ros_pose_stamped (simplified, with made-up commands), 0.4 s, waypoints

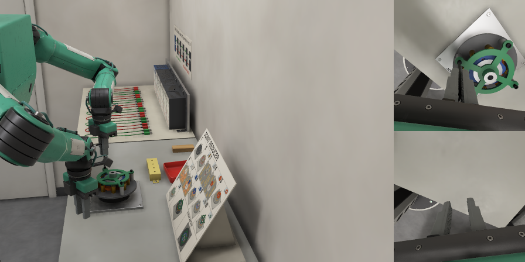R 348 -238 121, -1 0 -100, 70 -72 -1, 26. L 366 121 157, 0 -1 -100, 70 -71 0, 5. Base. Camera 609 -1414 843, 6 93 -37, 100 -6 1
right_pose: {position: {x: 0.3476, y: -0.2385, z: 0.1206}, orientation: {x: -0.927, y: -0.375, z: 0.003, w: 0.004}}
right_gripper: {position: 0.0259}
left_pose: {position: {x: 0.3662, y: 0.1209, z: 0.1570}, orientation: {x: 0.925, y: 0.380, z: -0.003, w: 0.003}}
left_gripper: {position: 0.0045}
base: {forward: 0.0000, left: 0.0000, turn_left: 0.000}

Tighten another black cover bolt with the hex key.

right_pose: {position: {x: 0.3475, y: -0.2387, z: 0.1206}, orientation: {x: -0.927, y: -0.375, z: 0.003, w: 0.004}}
left_pose: {position: {x: 0.3664, y: 0.1211, z: 0.1530}, orientation: {x: 0.880, y: 0.474, z: -0.002, w: 0.001}}
left_gripper: {position: 0.0003}
